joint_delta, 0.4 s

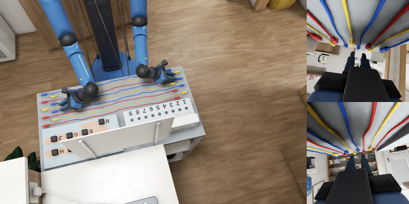R joints -14 9 80 -54 -101 -82, 482 -301 46, 0 -82 -58, 100 0 -1, 21. L joints -9 0 91 -55 -98 -86, 433 343 46, 0 82 -57, -100 0 0, 21. Torso joints 720. Base. Camera 1074 27 1248, -39 12 -91, 24 97 3

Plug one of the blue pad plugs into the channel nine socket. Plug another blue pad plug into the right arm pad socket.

R558493466498571499500 L553498459500568505500 B500500500
